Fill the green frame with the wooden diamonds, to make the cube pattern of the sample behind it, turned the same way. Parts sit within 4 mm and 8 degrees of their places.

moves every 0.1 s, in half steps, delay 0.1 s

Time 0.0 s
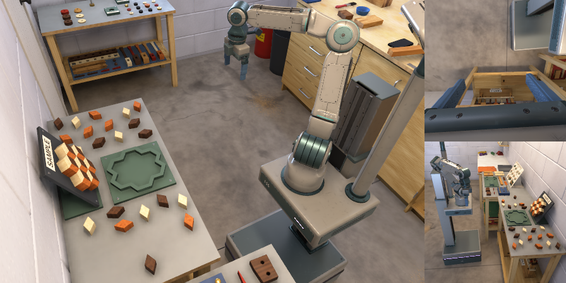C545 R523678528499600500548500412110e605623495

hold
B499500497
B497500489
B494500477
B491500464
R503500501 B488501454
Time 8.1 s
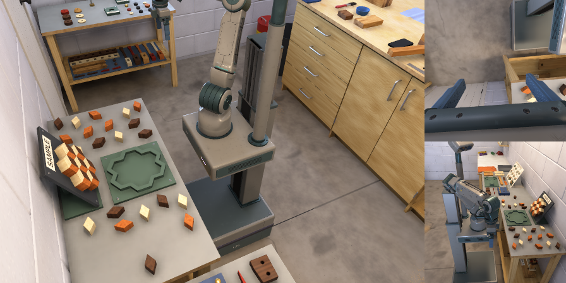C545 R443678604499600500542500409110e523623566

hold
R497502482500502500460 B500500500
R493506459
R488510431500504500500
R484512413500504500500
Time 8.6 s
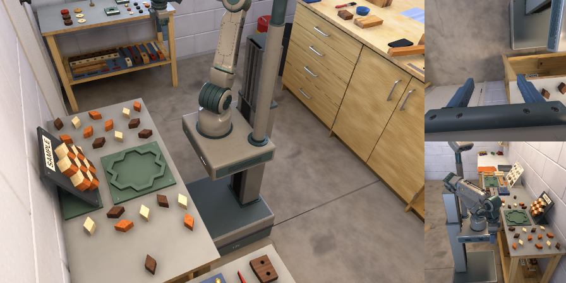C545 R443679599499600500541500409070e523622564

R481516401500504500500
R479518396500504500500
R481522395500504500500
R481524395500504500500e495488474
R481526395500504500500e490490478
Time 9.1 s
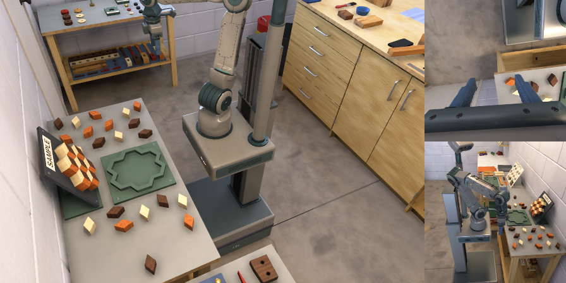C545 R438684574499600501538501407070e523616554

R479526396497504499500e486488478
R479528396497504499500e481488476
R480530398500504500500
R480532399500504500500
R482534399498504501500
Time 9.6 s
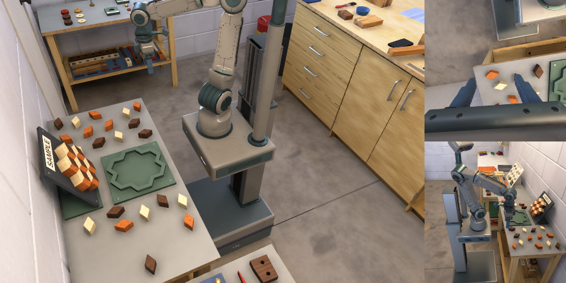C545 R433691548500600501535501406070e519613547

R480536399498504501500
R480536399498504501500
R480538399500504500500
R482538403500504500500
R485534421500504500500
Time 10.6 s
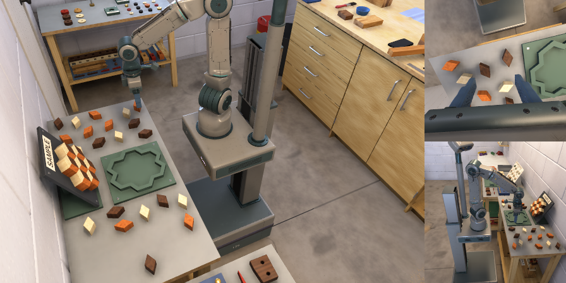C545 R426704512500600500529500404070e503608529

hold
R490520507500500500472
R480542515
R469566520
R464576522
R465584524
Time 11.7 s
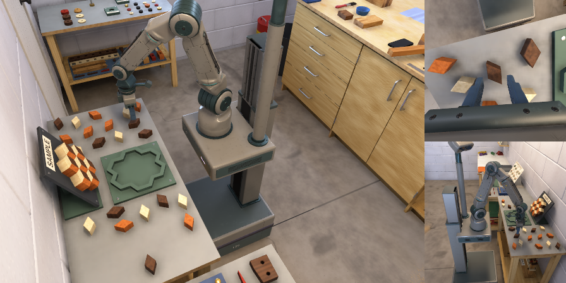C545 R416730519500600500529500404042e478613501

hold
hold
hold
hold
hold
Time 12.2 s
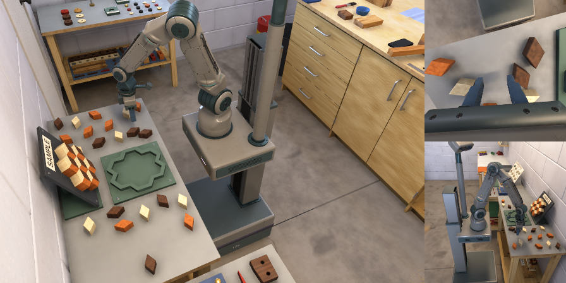C545 R415733519500600499528499404042e476614501

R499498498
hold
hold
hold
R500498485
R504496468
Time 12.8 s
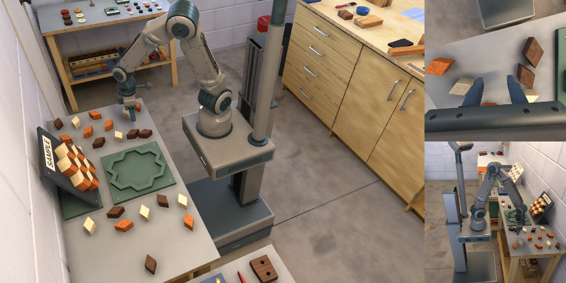C545 R415732519500600499528499404042e476614501

R505498446500506500500
R506500434500512500500
R506502434500516500500
R506502443500516500500
R504502468
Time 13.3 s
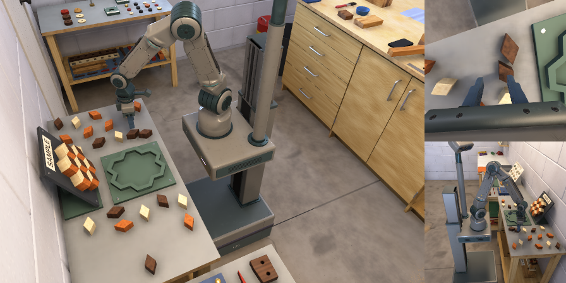C545 R416732506500600500522500402042e480613498

R501502487500504500500
hold
hold
hold
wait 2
R499500503
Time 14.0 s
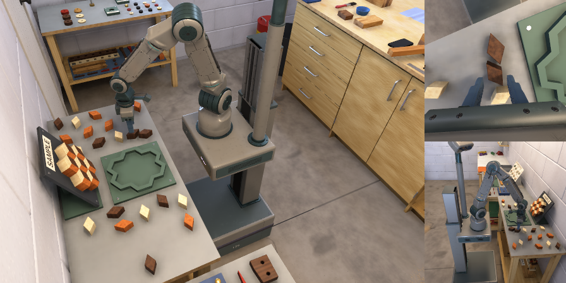C545 R417733502500600500517500401042e480614496

hold
hold
hold
R501524497
R501546497501502502500
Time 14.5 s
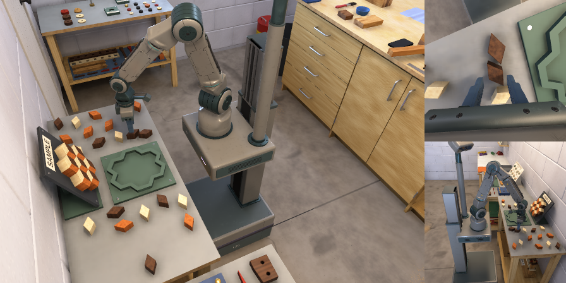C545 R417733502500600500517500401042e480614496

R499544498
R500522500
hold
hold
hold
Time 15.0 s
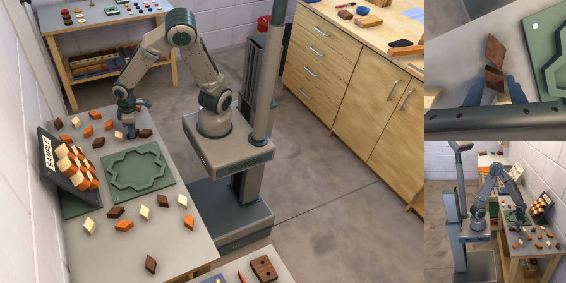C545 R417740502499600500516500401042e475616492

R500500500500500500480
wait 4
R500500500500500500490
hold
hold
R500484500
R500468500500502500500
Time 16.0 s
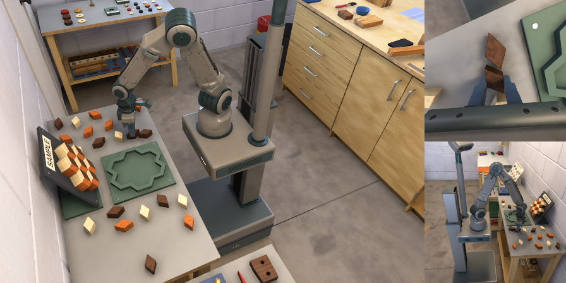C545 R417740502499600500516500401029e475616492

R499452498500512500500
R503446492500522500500
R504452474500532500500
R508464457500538500500e534494498
R511480445499540498500e525500483
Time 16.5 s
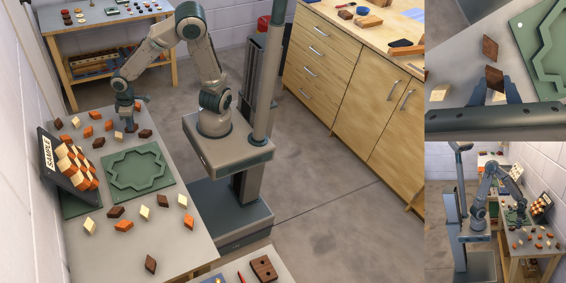C545 R417730501499600500506500400029e484612497

R513490440500540500500e519502479
R513496440500540500500
R511500439500540500500
R512502438500540500500
R513502440498540501500
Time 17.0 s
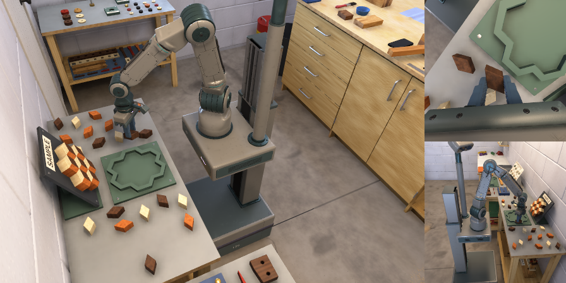C545 R420726485500600500468500405029e489613492

R512502442498536501500
R509504450498532501500
R505506467500518500500
hold
R500500500499500498500
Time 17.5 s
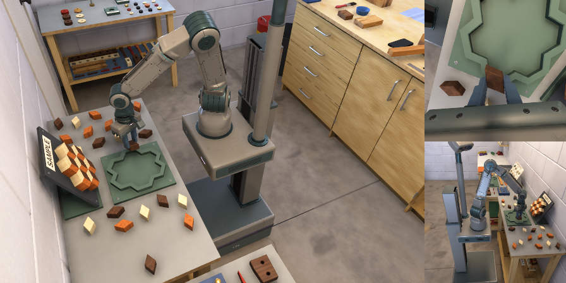C545 R423727472499600500443499418029e492615484

hold
hold
R501506502
R501514502
R501526502
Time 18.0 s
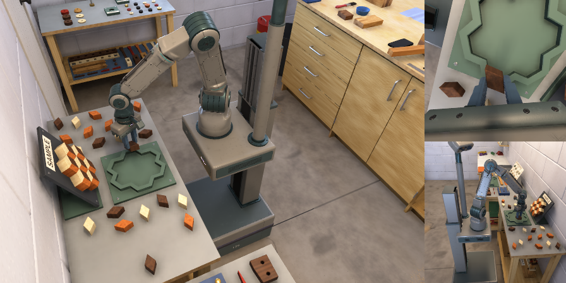C545 R423727472500600500443500418029e491615484

R502532499
R502536499
R500534500
R498524501
hold
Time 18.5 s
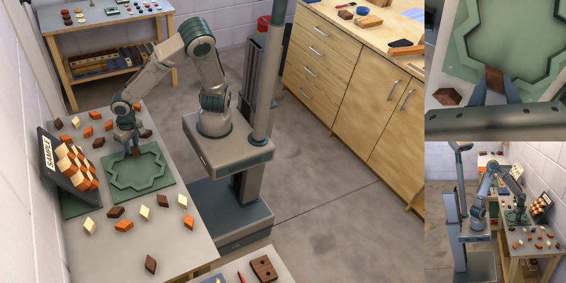C545 R423735472500600500443500418029e488618479

R500502500
R501500502500500500510
R500502500500500500508
hold
R500500500
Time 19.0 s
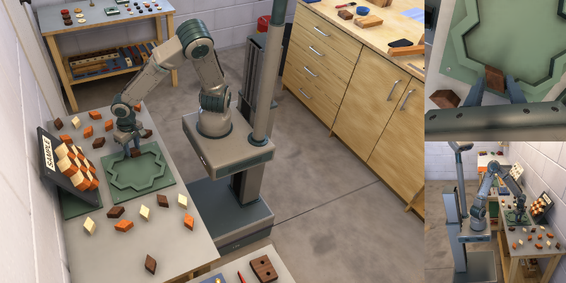C545 R423737472500600500443500418039e487618479

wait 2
R499486503
R493472505500498500504e510494509
R476472515500488500500
R460484524500478500500
R448494531500468500500
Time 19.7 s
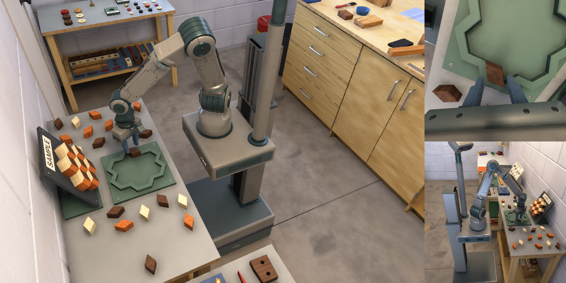C545 R421733473500600500445500416041e488617480

R447498534500464500500
R449498533500462500500
R449500533500462500500
R449500533500462500500
R449500533500462500500
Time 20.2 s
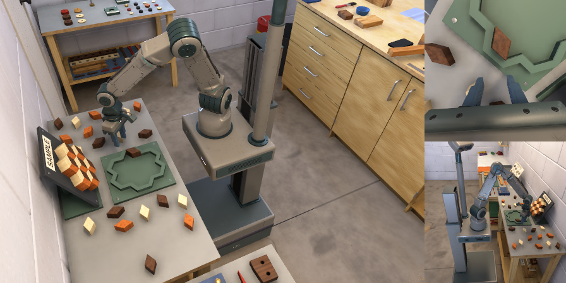C545 R408732481500600500473500404041e477619482

R447500534500462500500
R447500534500460500500
R449500533500460500500
R448500531500462500500
R449500533500462500500
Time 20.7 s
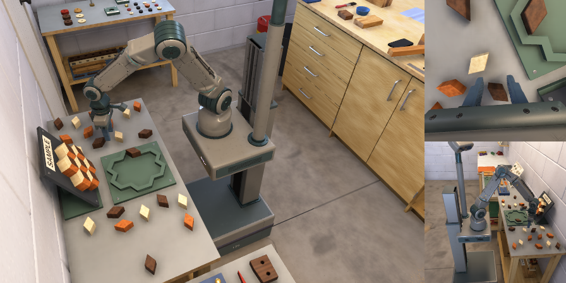C545 R395732490500600500507500400041e466622485

R447500534498462501500
R449500533498462501500e462520512
R449500533501462502500e461520510
R448500531501462502500
R447500534500462500500
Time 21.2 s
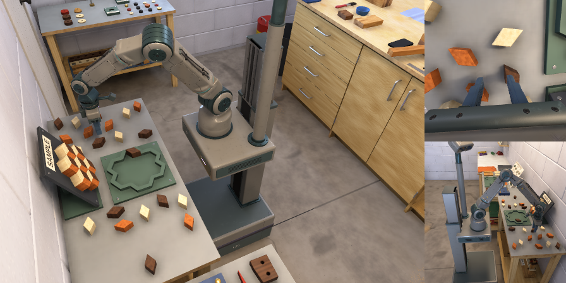C545 R382732498500600500539500408041e456627488

R448502536500462500500
R449500533500462500500
R448500531500462500500
R449500533500462500500
R449502533501462502500
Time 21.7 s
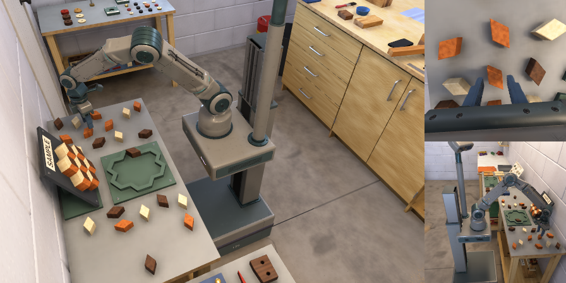C545 R369732506500600500568500426041e445632494

R449500533499462503500
R448500531498462501500
R449504533500462500500
R452510530500464500500
R460516524500470500500
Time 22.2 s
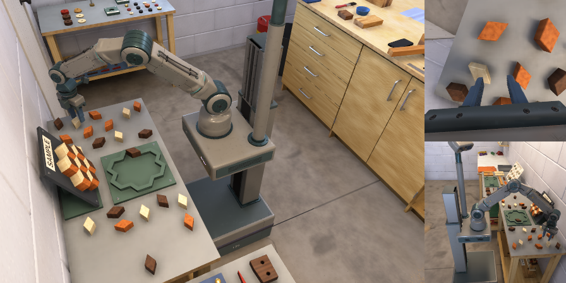C545 R357732514500600500586500450041e436639501

R477512517500482500500
R492506506
hold
hold
hold
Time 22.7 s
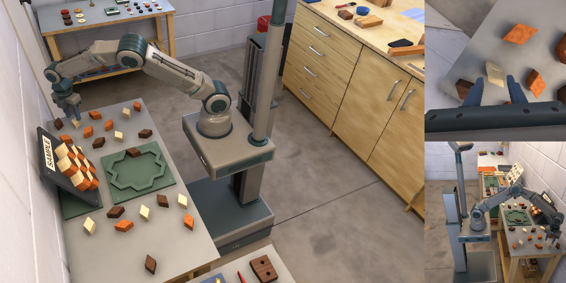C545 R350735518500600500594500466041e431644505

R500514500
R500528500499500503500
R500530500e494510492
R500516500e496508491
R501506497e498504494
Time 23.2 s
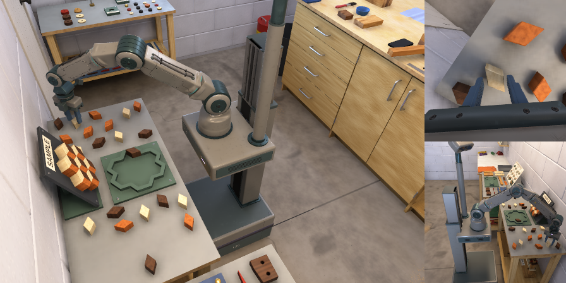C545 R350739518499600499594501466041e430645504

hold
hold
R500500500500500500480
hold
hold
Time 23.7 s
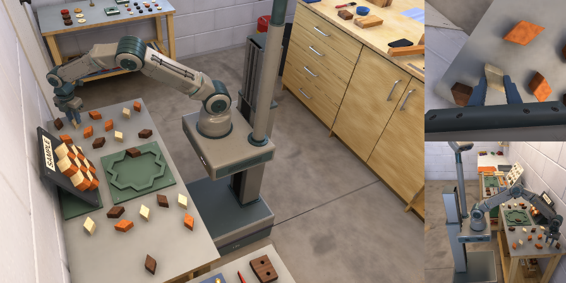C545 R350740518499600499594501466030e430646504

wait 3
R502484499
R505468496
R521450484500498500500
R541444469500494500500
R562450451500492500500
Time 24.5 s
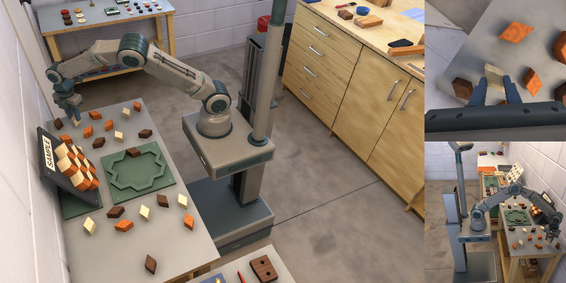C545 R352734517499600499594501466030e433642503

R575464441502492499500
R581482436501492497500
R583490436499492498500
R583496436500490500500
R583498436500492500500
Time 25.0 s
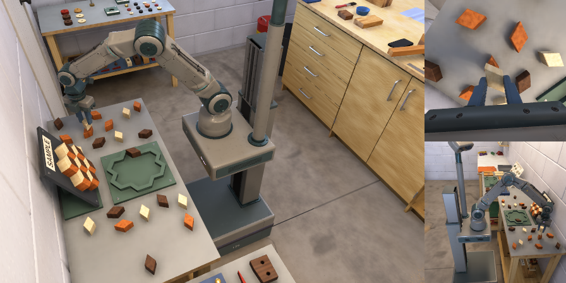C545 R372726501499600499596501474030e449628498

R582500434499492498500
R583500436499492498500
R581500436500490500500e560474487
R583498436500492500500
R582500434500492500500
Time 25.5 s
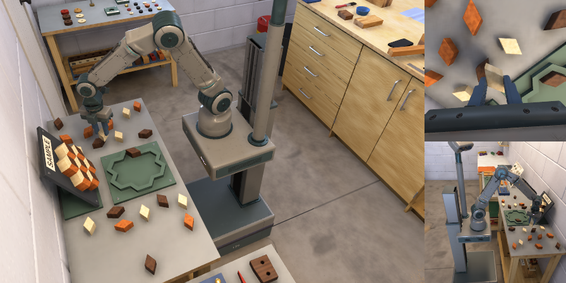C545 R393726485499600500598501481030e465620495

R583500436501492497500
R583500436501490497500
R580502437499492498500
R565506450500492500500
R548510464500492500500
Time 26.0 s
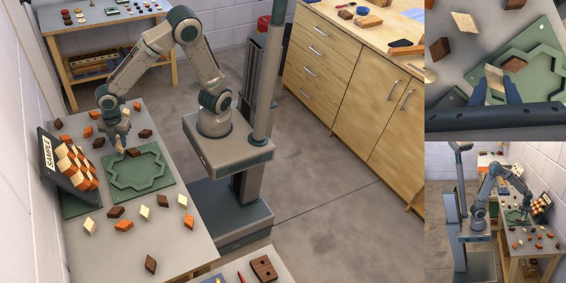C545 R414727468500600500599500488030e477615495

R524508481
hold
hold
hold
R502504499
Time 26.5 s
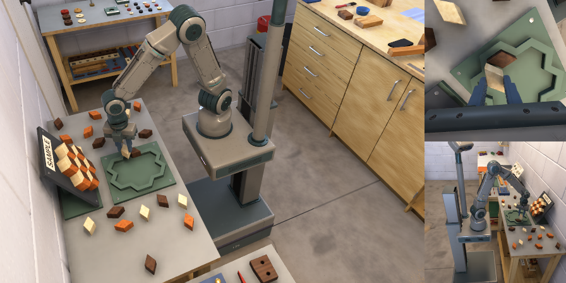C545 R418728465500600500600500491030e480614495

R502510499498500501500
R502520499
R500528500
R500534500
R500534500
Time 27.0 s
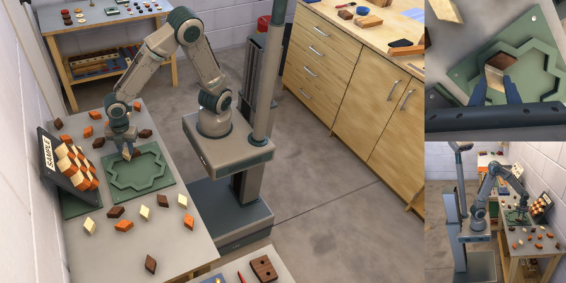C545 R419732465499600499600501491030e479615493

R501524502
R499512503
R501504502
R500502500500498500510
R500500500500498500508
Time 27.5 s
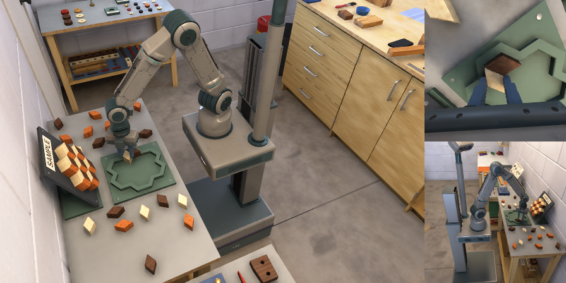C545 R419737465499600499600501491030e476616491

hold
R500500500
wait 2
R500484500
R494470502500502500504
R471460519
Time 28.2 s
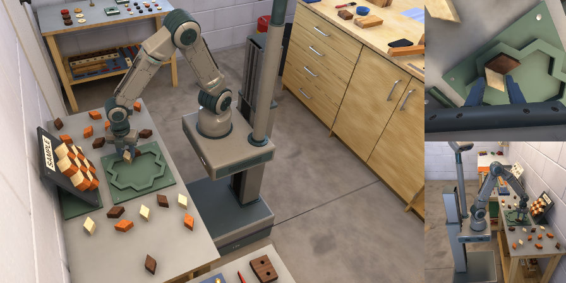C545 R418735465499600499600501492038e476616492

R445464535500504500500
R425478548499506498500
R420492552501506497500
R416498554502506499500e451522488
R416500552
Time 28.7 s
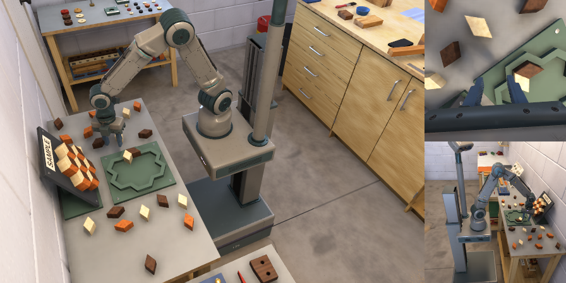C545 R405729473500600499599500488042e472617494

R417506551501506502500
R422512551500506500500
R439524540500506500500
R463532525500504500500
R485526511
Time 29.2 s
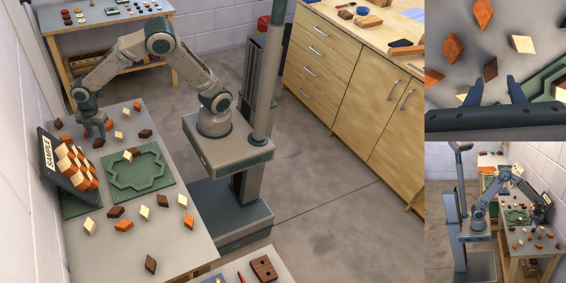C545 R386731486500600500599500484042e458624493

hold
R500500500
hold
hold
hold
R500514500501502502500
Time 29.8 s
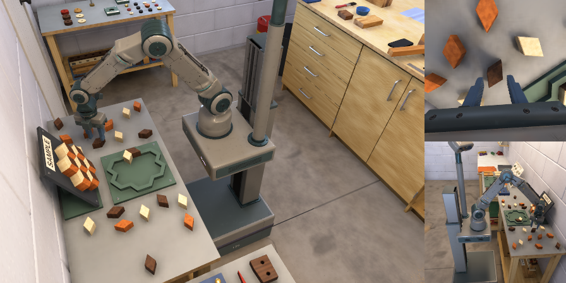C545 R384735487500600500598500483042e455626493

R500530500
R500530500
R500518500
hold
hold
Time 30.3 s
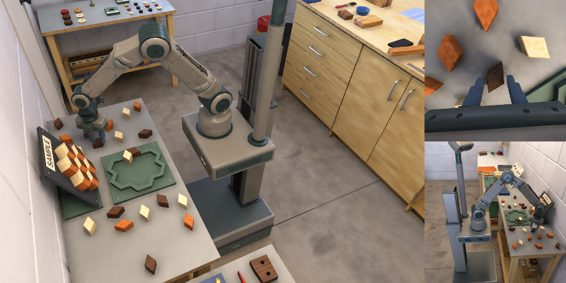C545 R383739487499600500598501482042e453627492

hold
R500500500500500500480
hold
hold
hold
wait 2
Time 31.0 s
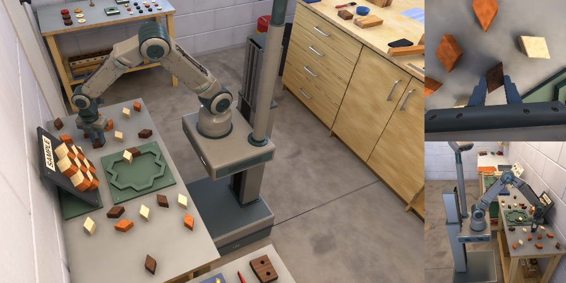C545 R384740487499600500598501482030e453627492

hold
hold
R500500500500500500490
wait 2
R500484500
R504468498500502500500
R511456491500510500500
R519458483500522500500
R527464473500530500500
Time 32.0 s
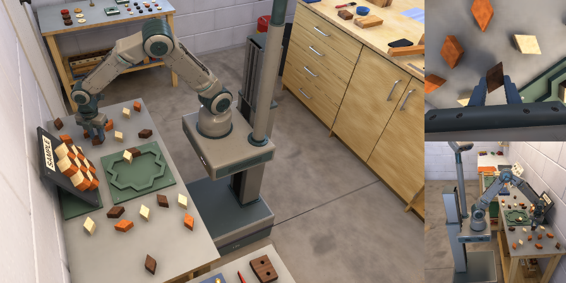C545 R384735486499600500598501479029e456625492

R532470469500534500500
R537478464500536500500
R537484464500536500500
R539490464499536498500
R539492464499534498500e532490484
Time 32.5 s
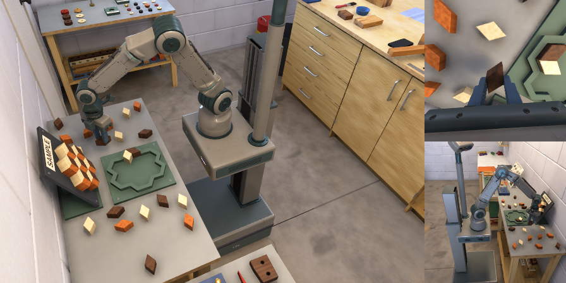C545 R393727478499600500586501449029e466621490

R541494463499534498500
R541496463500534500500
R541498463500536500500
R541498463500536500500
R540500461500536500500
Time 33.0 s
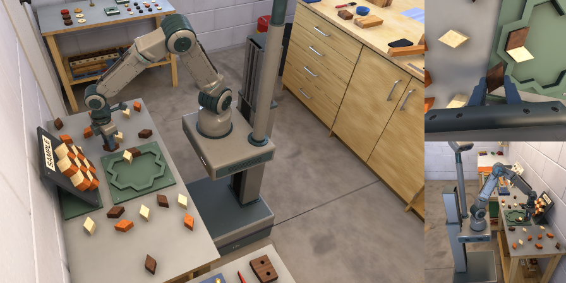C545 R403726469500600500569500428029e473618487

R539502464500534500500
R539506464500532500500
R536510467500528500500
R521508478500518500500
R508504492
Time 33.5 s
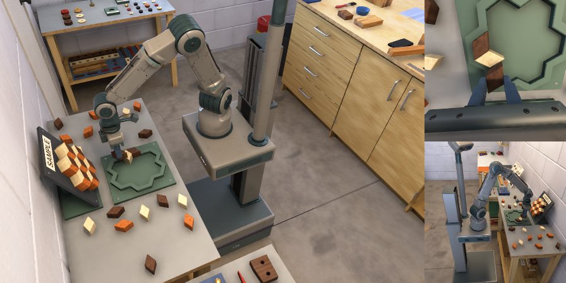C545 R413728459499600500544500410029e480617484

hold
hold
hold
R500504500
R499510498500502500500
R499520498
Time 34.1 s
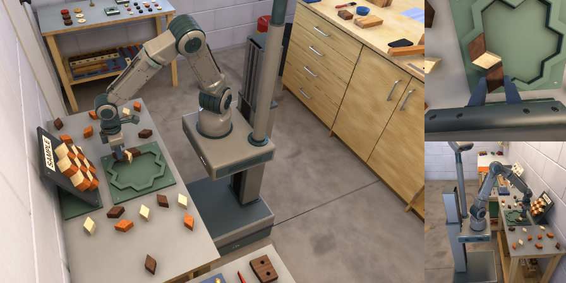C545 R413728459500600500543500410029e480618484

R500528500
R501536502
R500534500
R500524500
R500512500
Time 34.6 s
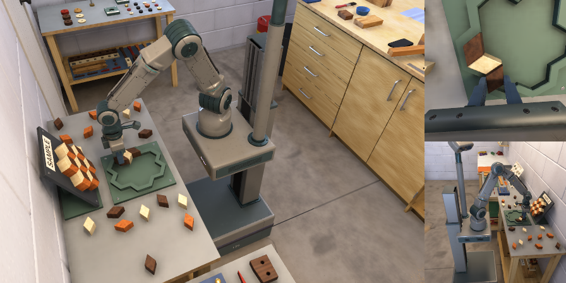C545 R413735459500600500542500409029e477620481

hold
R500500500500500500510
R498500501500500500508
hold
hold
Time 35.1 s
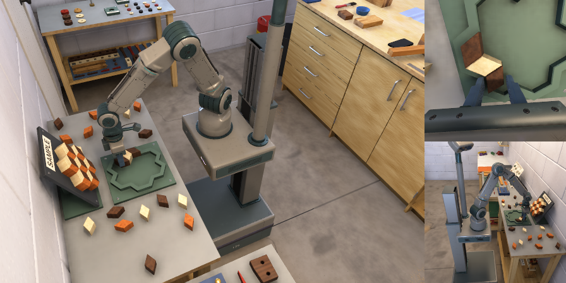C545 R413737459500600500542500409037e476620480

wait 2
R500486500
R498470501500498500504
R487464506500488500500
R475470509500476500500
R464480511500468500500e485504505
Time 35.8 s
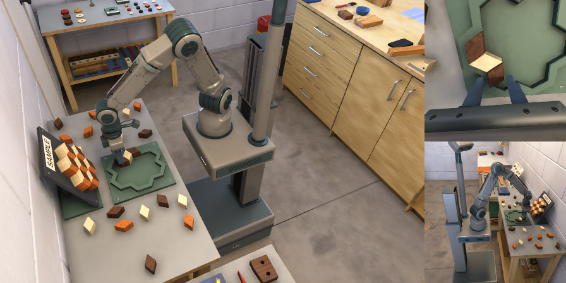C545 R413733459500600500543500410041e478619482

R460488513500464500500e478508501
R458494514500462500500e474510500
R458498514500460500500
R458500514500460500500
R458500514500462500500
